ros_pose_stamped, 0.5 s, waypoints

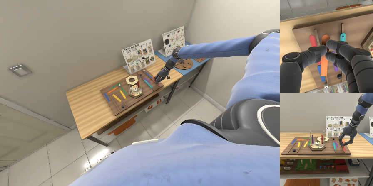R 713 -447 97, 14 26 -95, -7 96 25, 0, tips 0 -10 177, 15 9 178, -15 9 178. Base. Head -20 55. Camera 124 -34 885, 53 -19 -82, -34 -94 0
pose: {position: {x: 0.7132, y: -0.4470, z: 0.0972}, orientation: {x: -0.028, y: 0.988, z: 0.130, w: 0.076}}
gripper: {position: 0.0000}
thumb: {thumb_x: 0.0000, thumb_y: -0.0099, thumb_z: 0.1766}
index: {index_x: 0.0152, index_y: 0.0089, index_z: 0.1778}
middle: {middle_x: -0.0152, middle_y: 0.0087, middle_z: 0.1782}
base: {forward: 0.0000, left: 0.0000, turn_left: 0.000}
head: {pan: -0.346, tilt: 0.962}

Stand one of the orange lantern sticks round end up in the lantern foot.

pose: {position: {x: 0.6936, y: -0.3842, z: 0.1182}, orientation: {x: 0.280, y: 0.871, z: 0.388, w: 0.110}}
thumb: {thumb_x: 0.0000, thumb_y: -0.0020, thumb_z: 0.1732}
index: {index_x: 0.0152, index_y: 0.0036, index_z: 0.1754}
middle: {middle_x: -0.0152, middle_y: 0.0025, middle_z: 0.1755}
head: {pan: -0.344, tilt: 0.961}
